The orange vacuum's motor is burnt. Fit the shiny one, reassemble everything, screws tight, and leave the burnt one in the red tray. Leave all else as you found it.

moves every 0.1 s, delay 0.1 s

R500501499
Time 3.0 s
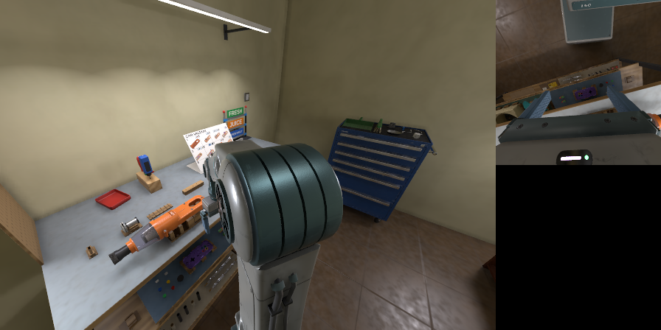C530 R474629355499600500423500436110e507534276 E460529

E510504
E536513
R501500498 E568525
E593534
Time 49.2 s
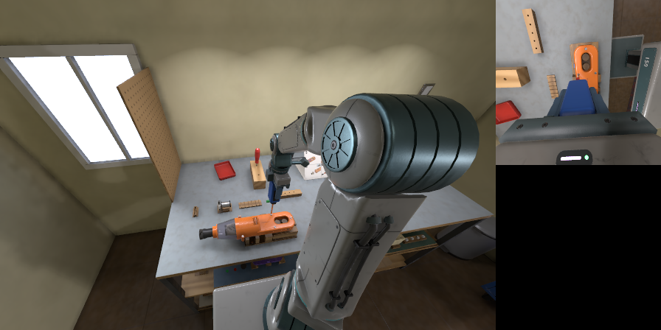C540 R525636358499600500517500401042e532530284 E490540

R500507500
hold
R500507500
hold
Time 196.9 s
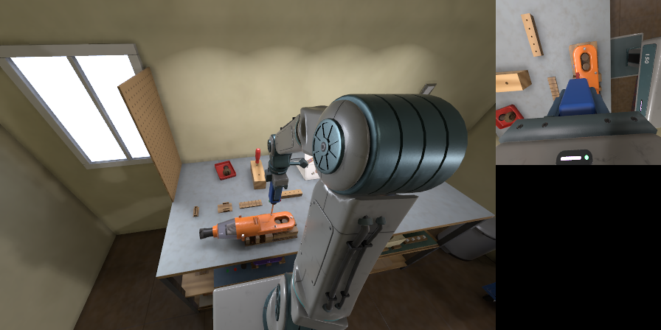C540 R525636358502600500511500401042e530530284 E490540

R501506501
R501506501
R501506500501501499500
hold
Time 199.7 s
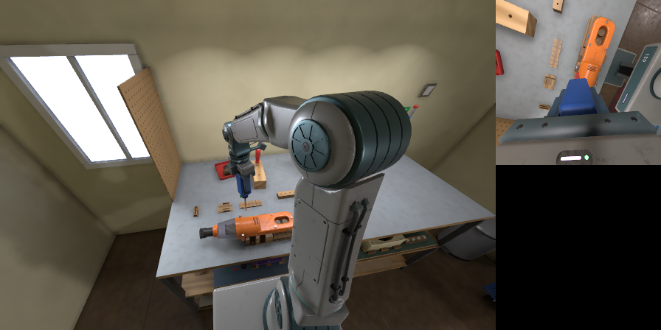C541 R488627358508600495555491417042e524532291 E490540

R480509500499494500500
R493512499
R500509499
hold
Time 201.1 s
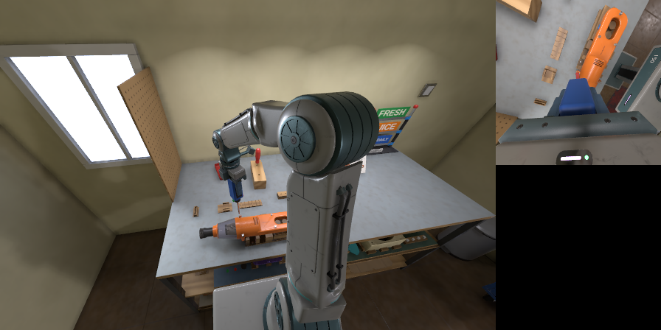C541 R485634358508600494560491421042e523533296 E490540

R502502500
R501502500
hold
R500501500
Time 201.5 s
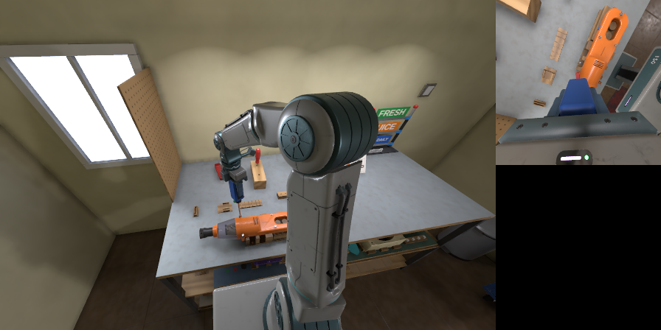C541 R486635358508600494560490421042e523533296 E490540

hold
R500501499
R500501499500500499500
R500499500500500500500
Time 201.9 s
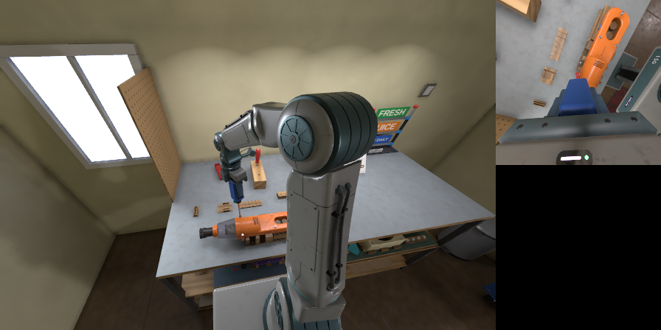C541 R485635358508600495560491421042e522533297 E490540

hold
hold
R500499500
hold
hold
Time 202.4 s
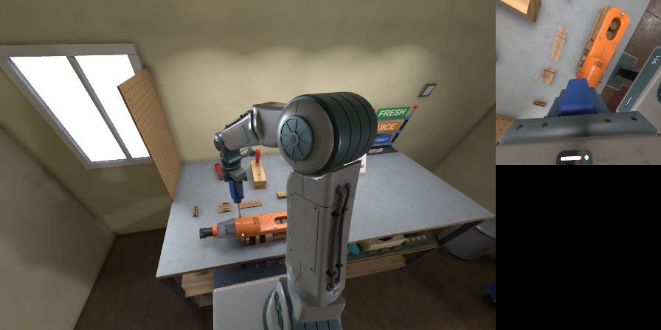C541 R485635358508600494560491421042e523533297 E490540

R501499499500500499500
R501500499
R502501498
R503501496
R504501495
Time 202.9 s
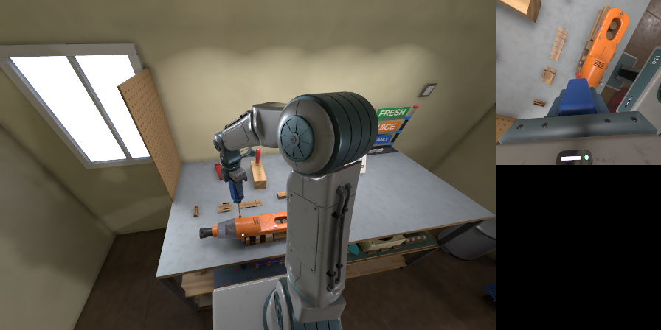C541 R486635358508600495560491421042e523533295 E490540

R504502495
R504502496
R504502495498500498500
R504503495
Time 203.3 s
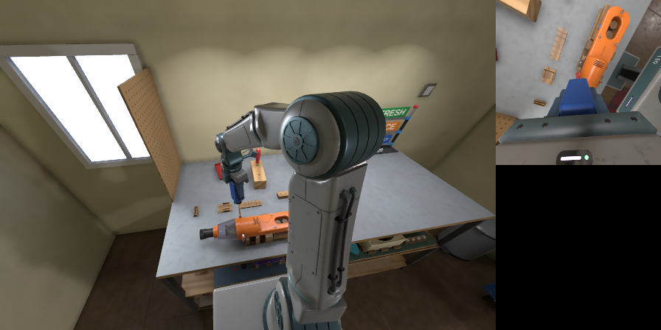C541 R486635357506600496560493421042e523532294 E490540

R504503496
R504503496
R505503495
R505503494
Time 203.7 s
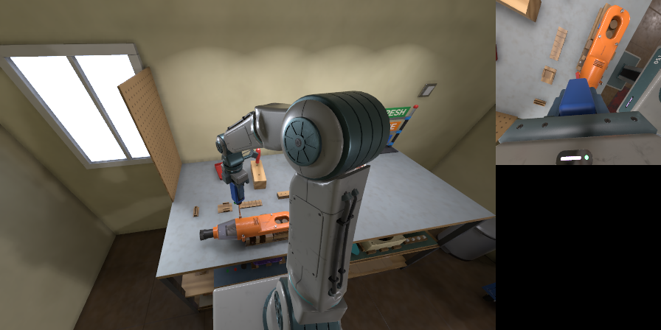C541 R487635356506600497560494421042e523532293 E490540

R506503493
hold
hold
hold
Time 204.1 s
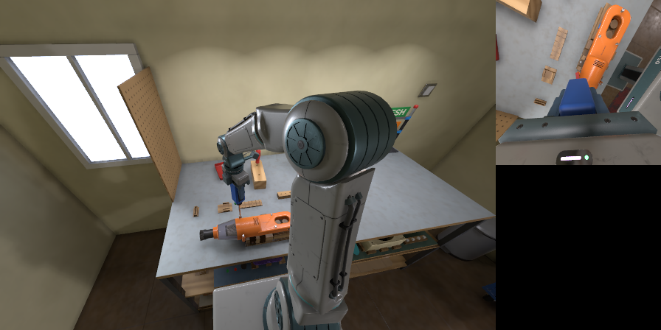C541 R487635356505600499561496421042e524532291 E490540

hold
hold
R505504493
R505504492
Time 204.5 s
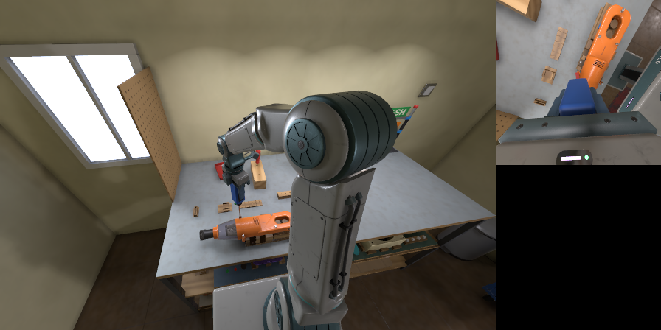C541 R487635356505600498561496420042e524531291 E490540

hold
R505505494
R505505494
hold
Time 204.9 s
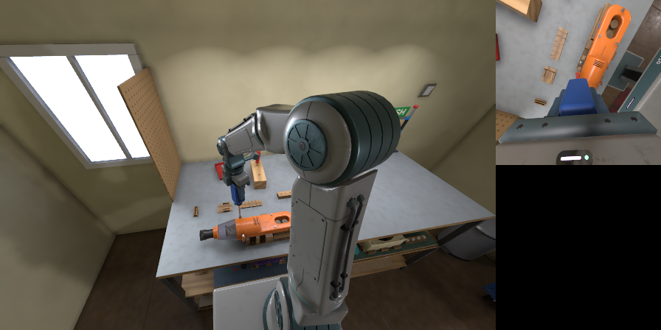C541 R487635355505600499561497420042e524531290 E490540

R505505494
R505505494
hold
R505505494
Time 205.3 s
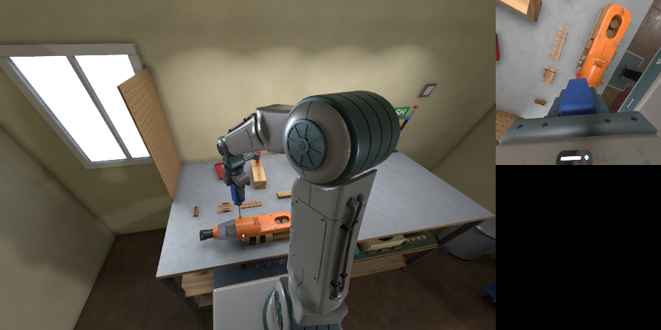C541 R487636355505600499561497420042e524531290 E490540

R505506494
hold
hold
hold
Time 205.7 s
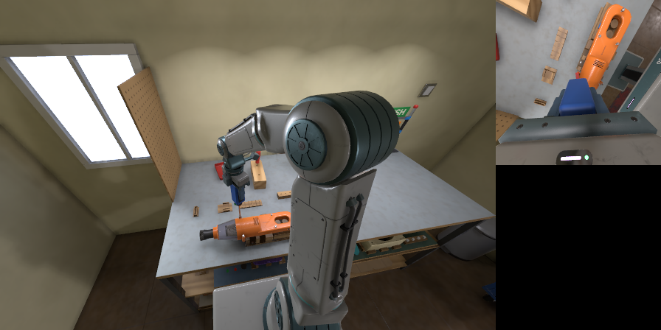C541 R487636355505600500561497420042e524531291 E490540

R505505493
hold
R505505492
hold
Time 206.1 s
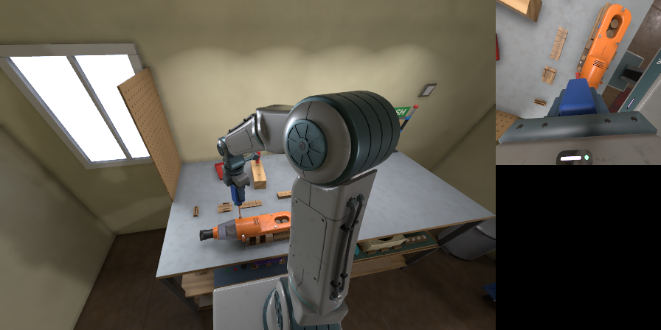C541 R487636355505600500561497420042e524531290 E490540

R505505493
hold
R505506493
hold
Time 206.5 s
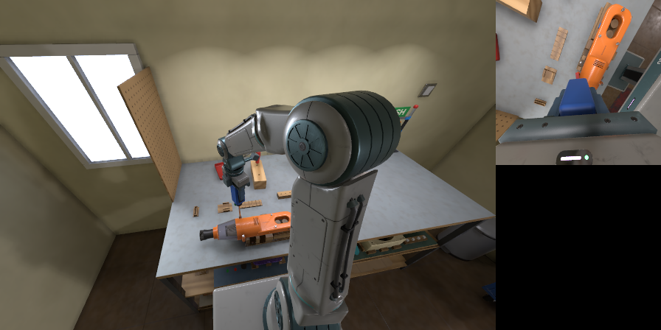C541 R487636355505600500561497420042e524531290 E490540

hold
hold
hold
hold
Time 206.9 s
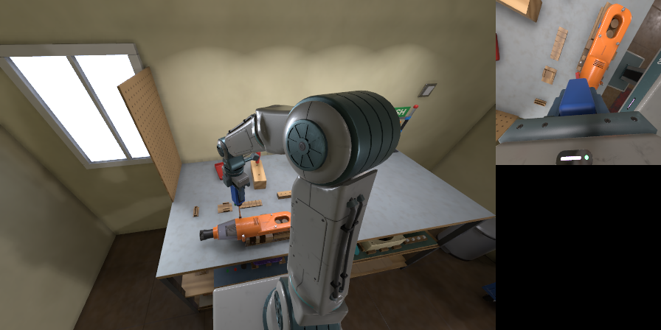C541 R487636355505600500561497420042e524531290 E490540

hold
hold
hold
R505505493
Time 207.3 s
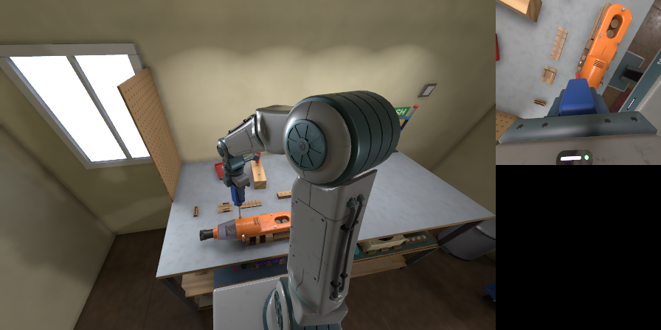C541 R487636355505600500561497420042e524531290 E490540

R505506493
hold
hold
hold
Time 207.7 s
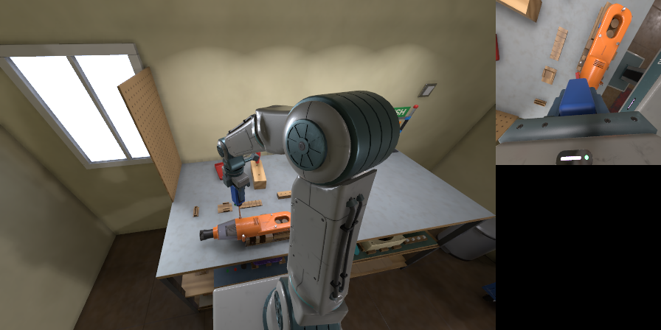C541 R487636355505600500561497420042e524531290 E490540

hold
hold
hold
hold
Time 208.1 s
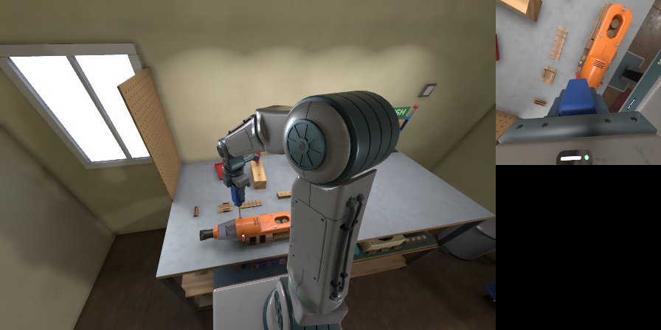C541 R487637355505600500561497421042e524531290 E490540

hold
R505505493
hold
hold
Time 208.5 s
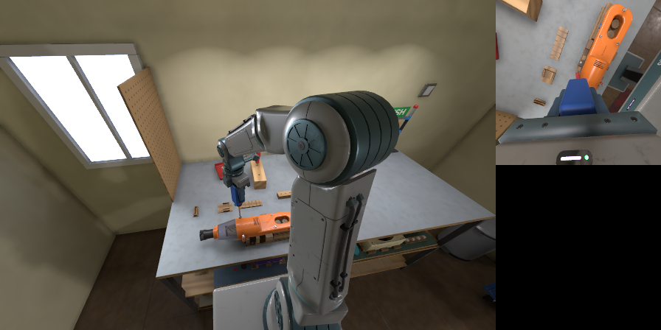C541 R487637355505600500562497422042e524531291 E490540

R505506493
hold
R505505493
hold
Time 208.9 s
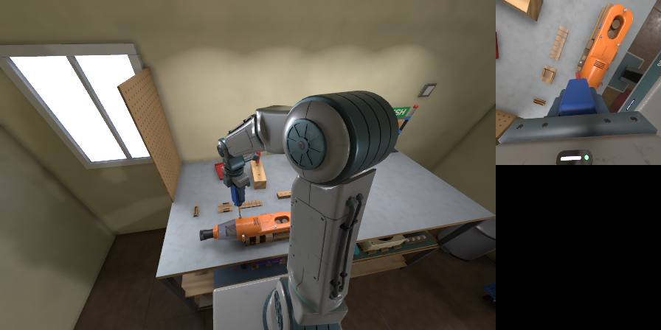C541 R487637355505600500562497422042e524531291 E490540

hold
hold
R505505493493495496500
R505505494493489496500
R504505496493491496500
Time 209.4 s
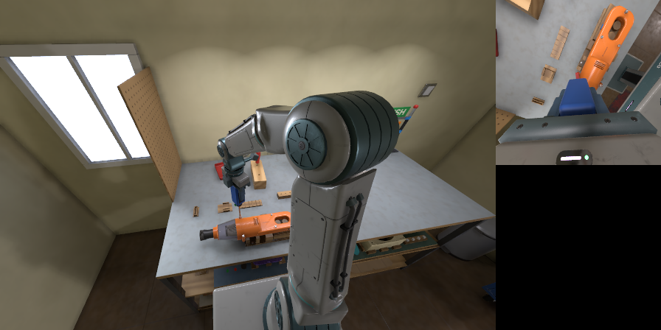C541 R487637355505600500569497428042e524531291 E490540

R502504499
R501504501494499496500
R500503503
R500502503
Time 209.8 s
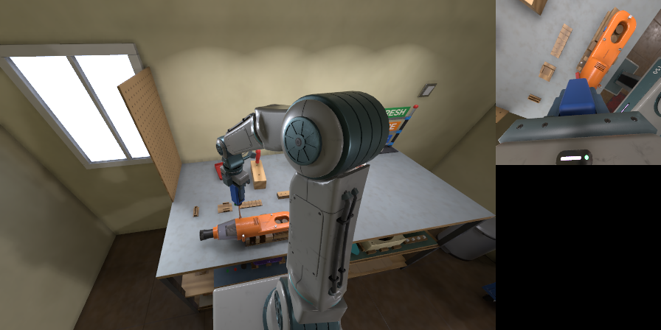C541 R486637357506600496570493429042e523533295 E490540

R500501503
R500497503
R500494502
hold
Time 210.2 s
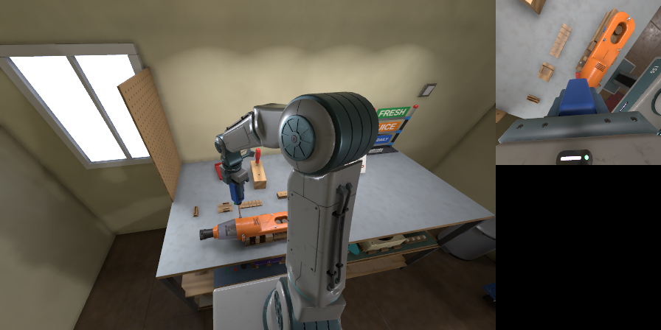C541 R486636358508600494570490429042e523533297 E490540

R499497500
hold
hold
R499490500
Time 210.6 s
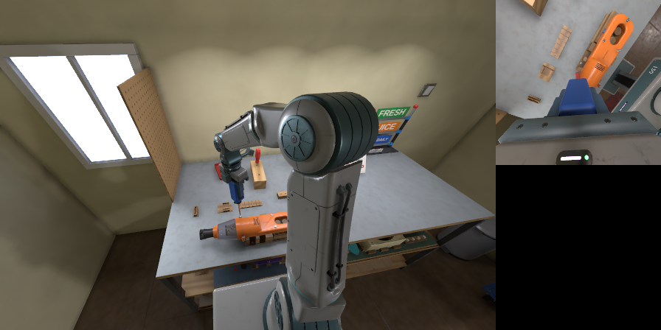C541 R486635358508600495570490429042e523533296 E490540

R499481500500501500500
R498475497501504500500
R498475493502509500500
R499483485503516500500
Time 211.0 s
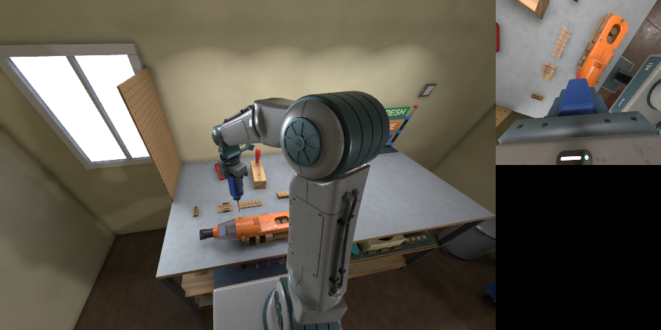C541 R485626357508600495565491425042e523531291 E490540

R500493478504523501500
R500499472505529501500
R500500469506532501500
R501499468507533501500
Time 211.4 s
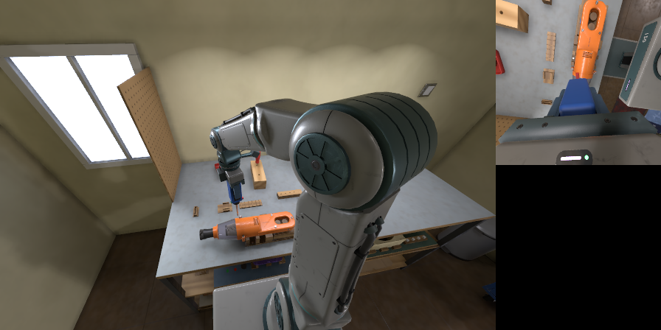C541 R485625345505600500530498405042e524529277 E490540

R501499468506534501500
R501499469506533501500
R501501472505530501500
R502506477504524501500
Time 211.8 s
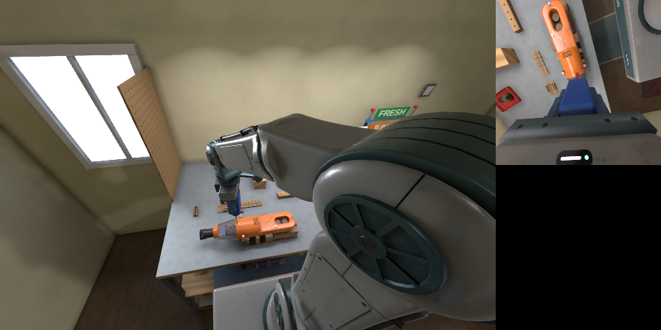C541 R485625332505600507482507402042e525528262 E490540

R502512485503518500500
R501516493502510500500
R501515499
R501509500
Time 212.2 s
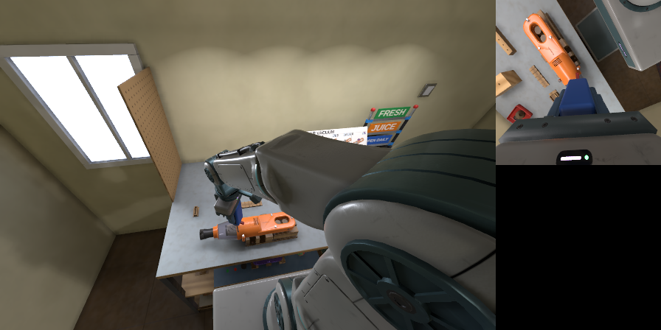C541 R486632328506599509466510407042e525528260 E490540

hold
R500499500
hold
hold
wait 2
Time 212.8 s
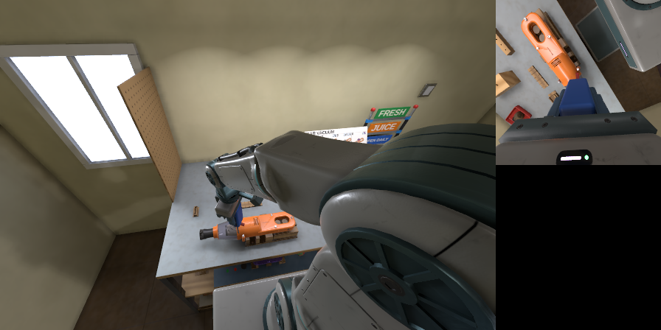C541 R486632328506599509466510407042e525528261 E490540

R502499499
R505500499
R506501498
R505501498
R505501498
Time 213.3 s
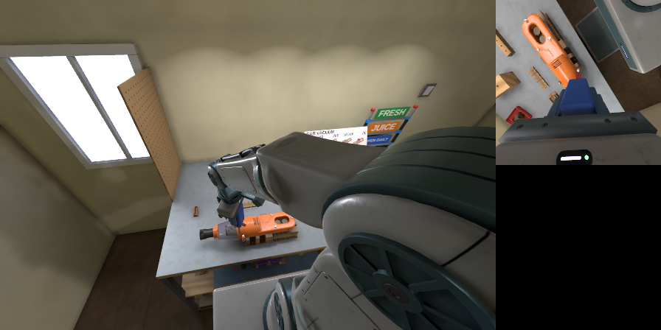C541 R488633328506599509466510407042e525528259 E490540

R506500499
R506500499
R505501498
R503502499
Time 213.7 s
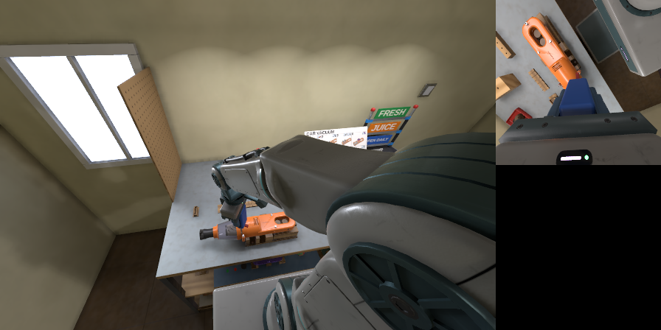C541 R490634327506599509466510407042e525528258 E490540

R502502500
hold
R500501500
hold
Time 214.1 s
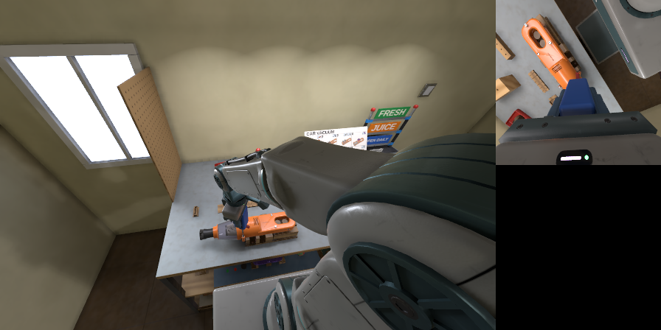C541 R491635327506599509466510407042e525528258 E490540

R500501500
R500499500
hold
hold
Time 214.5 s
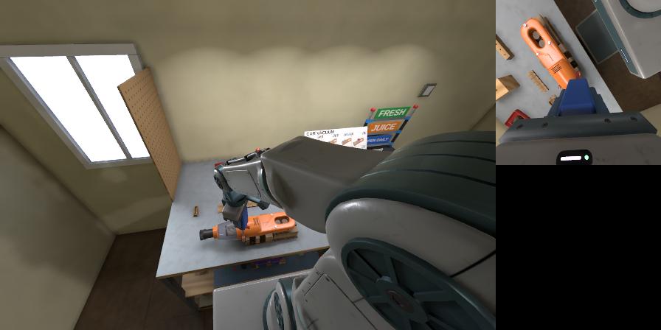C541 R491635327506599508466510407042e525528258 E490540

hold
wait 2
R500500501
hold
R501500503
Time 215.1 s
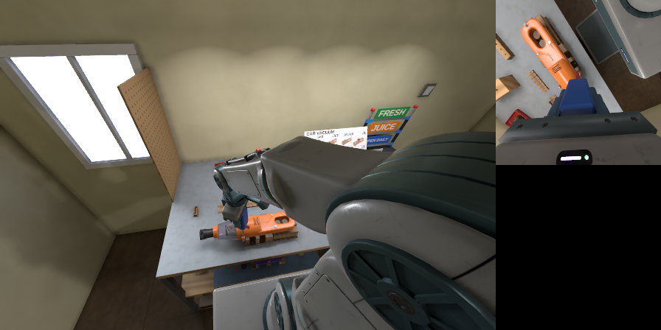C541 R491635327506599508466510407042e525528259 E490540

R501501504
R502502505
R502502506
R503502505
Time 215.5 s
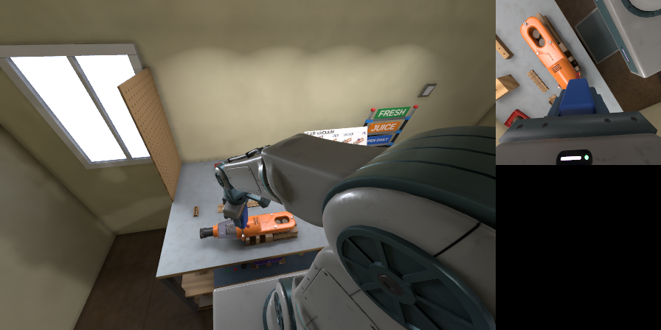C540 R491635329505600507466508406042e525528261 E490540

R503502505
R502502505
R502502505
R503502505
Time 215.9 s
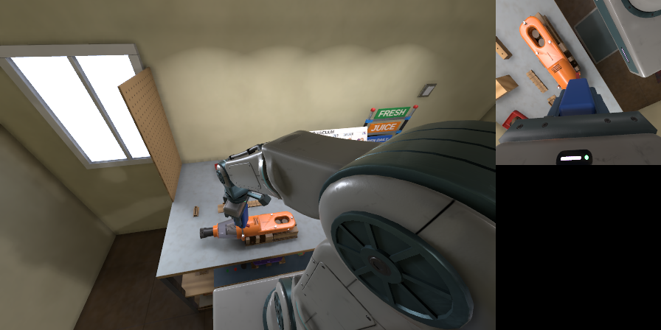C540 R491635329505600505466506406042e525528263 E490540

R503502506
R503502507
R503502508
hold
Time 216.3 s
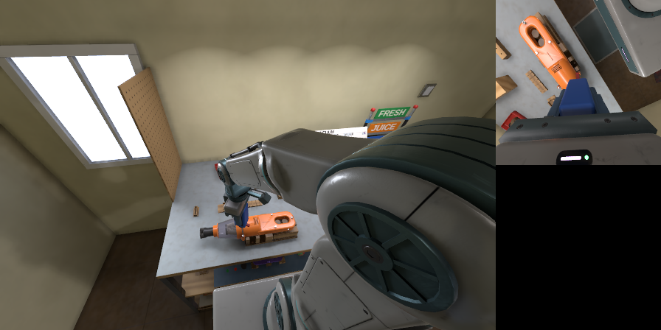C540 R491635330505600504466505406042e525528264 E490540

hold
hold
R503502506
hold
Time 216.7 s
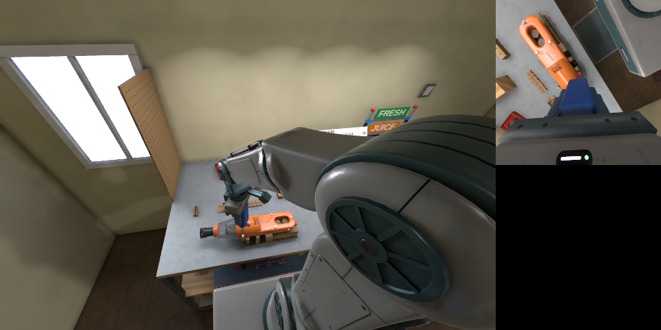C540 R491635330504600503466504406042e525528265 E490540

R503503506
hold
R503503506
hold
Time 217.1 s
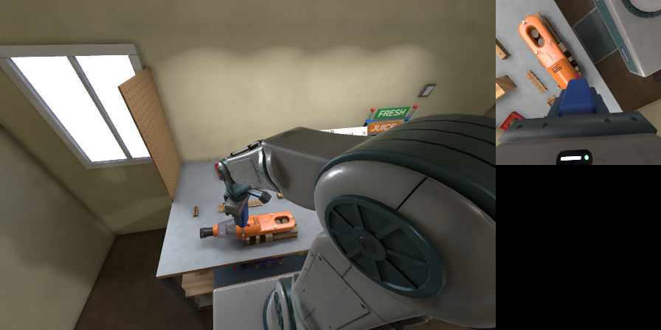C540 R491636330504600503466504406042e525528265 E490540

hold
hold
R503503506
hold
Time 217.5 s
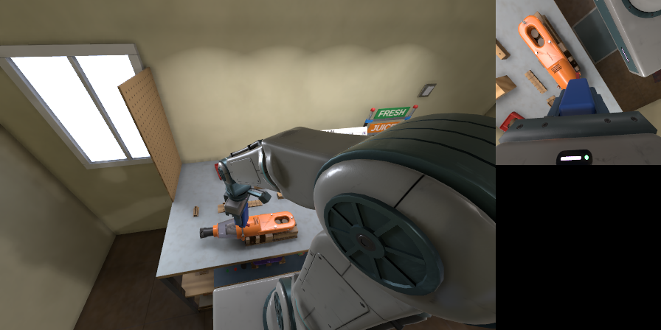C540 R491636330504600503466504406042e525528265 E490540

R503503506
hold
hold
hold
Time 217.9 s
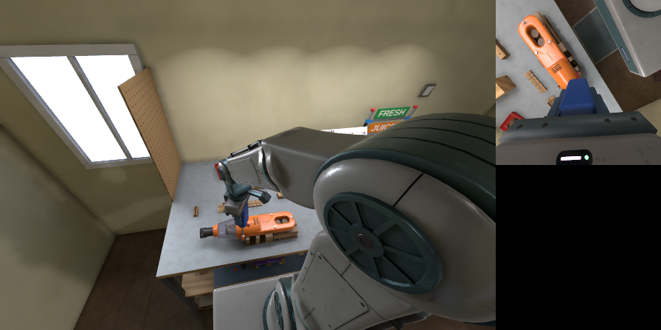C540 R491636330504600503466504406042e525528265 E490540

hold
R503503506
hold
hold
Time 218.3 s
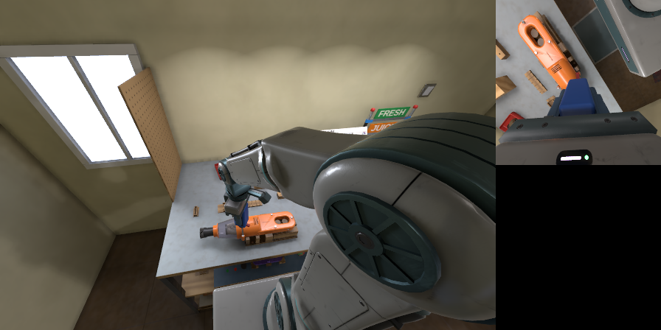C540 R491636331504600503466504406042e525528265 E490540

hold
R503503506
hold
hold
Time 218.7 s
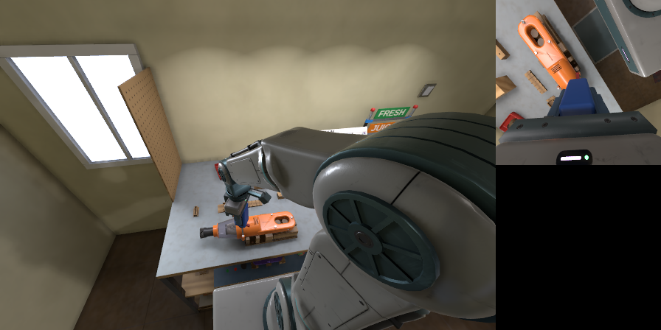C540 R491636331504600503466504406042e525528266 E490540

hold
R503503506
hold
hold
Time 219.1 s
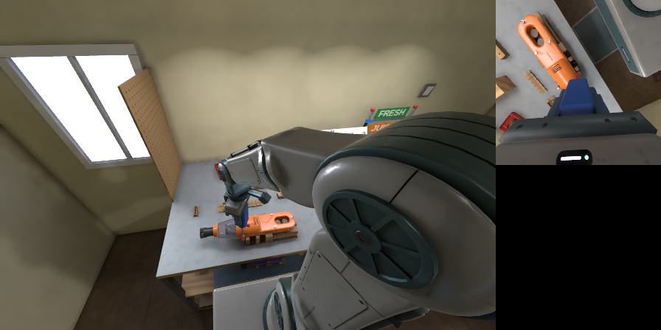C540 R491636331504600503466504406042e525528266 E490540

hold
hold
hold
R503503506
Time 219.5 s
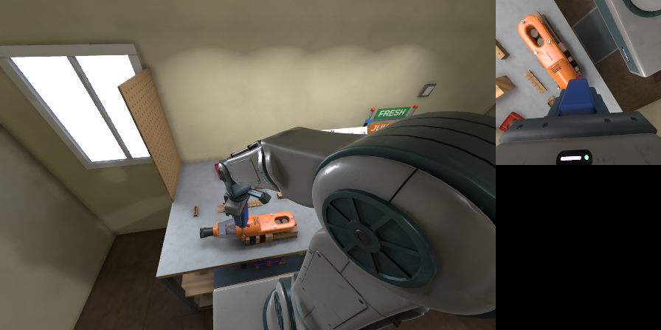C540 R491637331504600503466504406042e525528266 E490540

hold
hold
hold
R503503506
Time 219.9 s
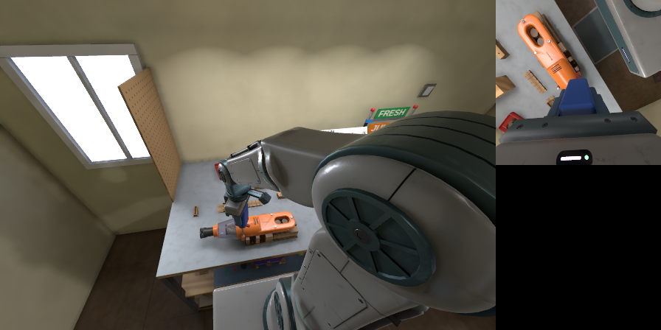C540 R491637331504600503466504406042e525528266 E490540

hold
hold
hold
hold
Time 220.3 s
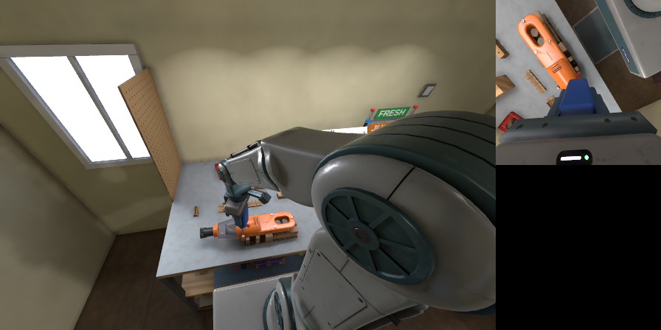C540 R491637331505600503467504406042e525528266 E490540

hold
hold
hold
hold
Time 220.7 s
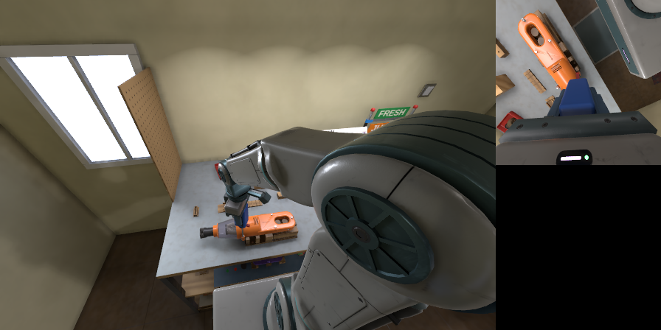C540 R491637331504600503468504405042e525528266 E490540

hold
hold
R503502506
hold
hold
R503503506
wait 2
R503503506506495497500
R503503506506488497500
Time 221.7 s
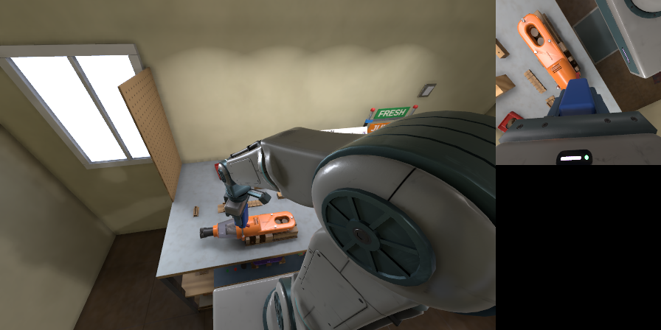C540 R491637331505600503472504404042e525528266 E490540

R503502504506490497500
R502502501
R501501499
R501500497
